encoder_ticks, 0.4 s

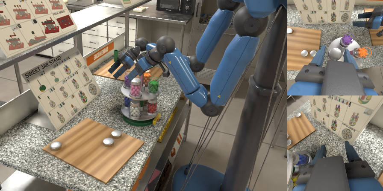R joints 0 12 101 28 -70 -34, 639 -118 1004, 63 44 -64, 57 -82 0, 62. L joints -8 5 139 14 -105 -13, 490 107 1115, 56 -31 -77, -49 -87 -1, 61. Torso joints 745. Base. Camera 359 1175 1623, 7 -87 -50, -99 -11 4
2048,2182,3192,2361,1249,1661,62,1960,2109,3624,2208,848,1895,61,745,0,0,2048

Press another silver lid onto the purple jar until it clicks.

2047,2182,3192,2361,1249,1661,62,2017,2175,3554,2207,853,1895,61,745,0,0,2048
